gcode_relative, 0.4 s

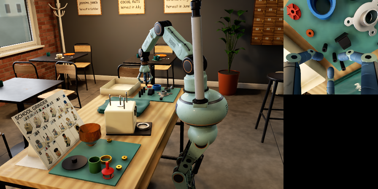R 444 -375 109, 0 0 -100, -34 94 1, 40, tips 0 -28 132, 24 14 132, -24 14 133. Base. Camera -206 1659 738, 30 -90 -33, -95 -31 -3

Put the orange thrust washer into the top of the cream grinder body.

G91 G1 X25.7 Y-74.2 Z-34.8 A-0.1 B0.2 C-1.1 S39.8
